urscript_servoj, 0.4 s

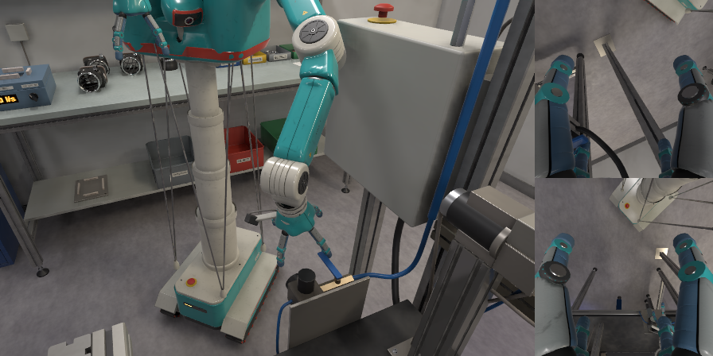R joints 90 19 -65 110 93 -98 19, 289 23 1234, 0 0 -100, 0 100 0, 126, tips 0 -73 123, 72 0 123, 0 72 123, -72 0 123. L joints 52 47 -86 43 95 -74 76, 417 483 890, -36 7 -93, -33 -94 5, 126, tips 0 73 123, 73 0 123, 0 -72 124, -73 0 123. Torso joints 666. Camera 975 629 1418, -78 -31 -54, -37 93 0
servoj([1.5634, 0.3280, -1.1292, 1.9247, 1.6219, -1.7029, 0.3277]) # right
rq_move(0) # right
set_thumb([0.000, -0.073, 0.123]) # right
set_index([0.072, 0.000, 0.123]) # right
set_middle([0.000, 0.072, 0.123]) # right
set_ring([-0.072, 0.000, 0.123]) # right
servoj([0.9003, 0.8168, -1.5009, 0.7581, 1.6593, -1.2844, 1.3251]) # left
rq_move(0) # left
set_thumb([0.000, 0.073, 0.123]) # left
set_index([0.073, 0.000, 0.123]) # left
set_middle([0.000, -0.072, 0.124]) # left
set_ring([-0.073, 0.000, 0.123]) # left
set_torso([0.666])

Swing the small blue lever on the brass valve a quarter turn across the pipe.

servoj([0.9249, 0.8576, -1.4872, 0.7951, 1.6600, -1.3145, 1.3058]) # left
rq_move(1) # left
set_middle([0.000, -0.067, 0.126]) # left
